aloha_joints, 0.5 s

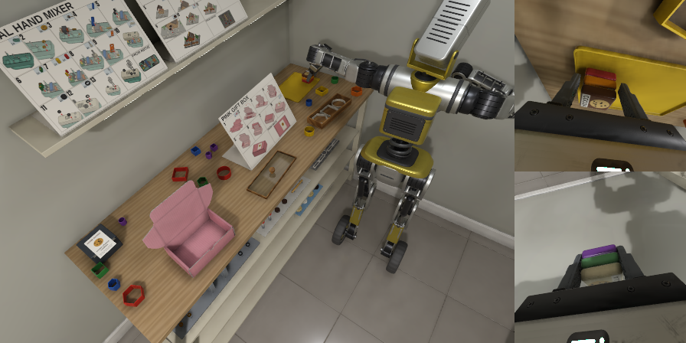R joints 61 35 -69 132 49 -106 83, 379 -100 142, 41 0 -91, 0 100 0, 56. L joints 82 77 -108 66 73 -61 86, 395 667 42, 3 41 -91, -100 6 0, 66. Torso joints 463. Base. Camera -1156 -149 1133, 50 44 -74, 57 -81 -10
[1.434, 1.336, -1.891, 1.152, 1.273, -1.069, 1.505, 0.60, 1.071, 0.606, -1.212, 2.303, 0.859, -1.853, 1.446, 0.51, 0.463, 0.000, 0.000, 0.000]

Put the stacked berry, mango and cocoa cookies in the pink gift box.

[1.410, 1.325, -1.894, 1.123, 1.286, -1.042, 1.496, 0.60, 1.072, 0.606, -1.212, 2.303, 0.859, -1.853, 1.446, 0.43, 0.463, 0.000, 0.000, 0.000]
